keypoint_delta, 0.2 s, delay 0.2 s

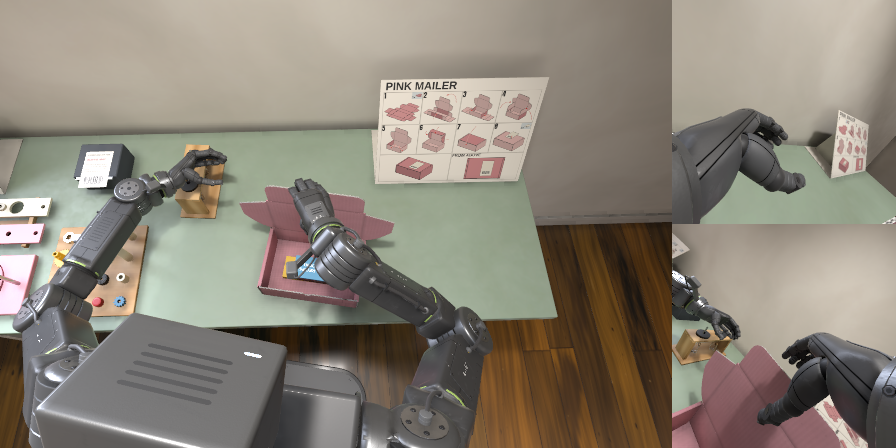R -69 718 334, -22 90 37, -30 -43 85, 72, tips 12 -3 104, 18 81 105, 3 82 105, -11 82 102, -23 82 89. L -282 845 500, 95 31 -2, -5 11 -99, 50, tips 12 -8 105, 17 -71 105, 3 -71 106, -10 -71 102, -23 -72 92. Base. Camera 1042, 0 92 39, 100 0 0

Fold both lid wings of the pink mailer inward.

R516497514512503481512512495i500500500m500499500r500500500 L526522436524429540490466546t500500500m500500500r500500500l500500500 B500500500
